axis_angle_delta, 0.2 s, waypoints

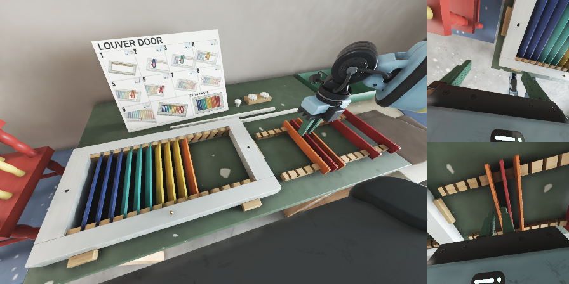R 434 -404 920, -1 1 -100, 0 -100 -1, 16. L 341 351 1029, 0 0 -100, 0 -100 0, 110. Base. Camera 203 -21 1258, 61 -18 -77, -28 -96 0

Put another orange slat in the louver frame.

right position: 0.0 0.0 -0.9; rotation: -0.98 -0.10 -0.18 0.1
left position: 0.0 0.0 0.0
base: 0.0 0.0 0.0
